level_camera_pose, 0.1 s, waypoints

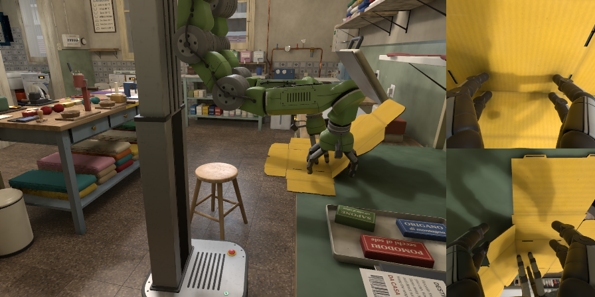R 337 352 821, 8 94 33, -97 0 23, 105, tips 18 -61 146, 18 60 147, -18 60 147, -18 -63 146. L 371 377 1015, 23 97 -6, 23 1 97, 106, tips 18 61 147, 18 -61 147, -18 -60 147, -18 60 147. Base. Camera 1218, 0 33 94, 100 0 0
R584588455508594533403500523105t500500500i500500500m500500500r500500500 L593594504523597494523501597106t500500500i500500500m500500500r500500500 B500500500

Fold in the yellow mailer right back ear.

R574586459507594534403499523105i500500499m500500499r500505501 L593595504524597494523500597106t500500499i500500499 B500500499
